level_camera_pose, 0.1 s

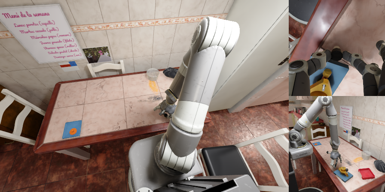R 173 846 417, 0 100 -1, -68 0 74, 21, tips 0 -24 175, 30 94 176, 0 21 178, -30 94 176. Base. Camera 902, 0 82 58, 100 0 0
R543711354500600499432500574021t500500500i500500500m500500500r500500500 B500500500

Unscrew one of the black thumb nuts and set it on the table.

R543712354500600500432500574006t500516494m500474489
